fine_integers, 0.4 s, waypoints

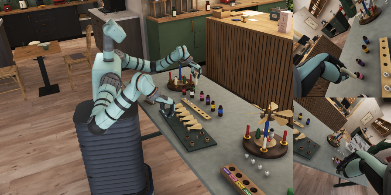R 320 -546 311, 0 1 -100, 100 -8 0, 0, tips 12 36 104, 18 44 105, 3 41 105. L 609 114 188, 0 0 -100, -94 34 0, 2, tips 12 -31 104, 17 -51 105, 4 -39 103. Base. Camera 207 -1564 928, 2 89 -45, 99 -8 -10
32035,-54571,31079,-23096,-21240,-67,0,1249,3625,10411,1790,4426,10499,321,4123,10517,60866,11431,18838,17958,-25711,-2,179,1244,-3055,10403,1728,-5133,10511,358,-3854,10291,0,0,0

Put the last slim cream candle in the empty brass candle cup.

32033,-54556,31087,-23093,-21235,-74,0,1271,3995,10280,1761,4190,10410,339,3997,10447,65599,26961,17505,18902,-25044,-5,0,1479,-4091,10078,1680,-4072,10123,369,-3852,10316,-2,-9,3
